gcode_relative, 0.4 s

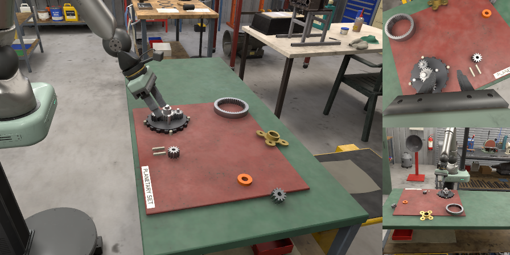R 501 -158 101, 48 -16 -86, -32 -95 -1, 52. Camera 401 -926 525, 21 82 -54, 97 -23 4

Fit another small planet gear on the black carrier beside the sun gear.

G91 G1 X15.2 Y-82.2 Z-10.2 A2.3 B6.9 C-4.1 S52.3
